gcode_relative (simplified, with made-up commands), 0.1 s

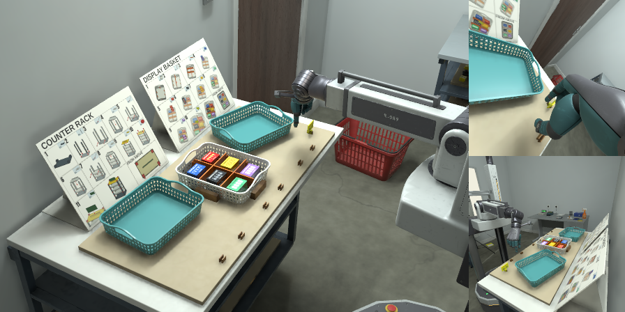R 654 -88 128, 0 -1 -100, 59 -81 1, 22, tips 15 19 122, 15 76 123, 6 36 86, -8 31 78, -18 32 70. Base. Camera -297 1367 1139, 54 -63 -56, -76 -65 1

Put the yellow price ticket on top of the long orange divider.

G91 G1 X1.3 Y-22.9 Z-0.9 A0.1 B0.2 C-5.1 S21.2
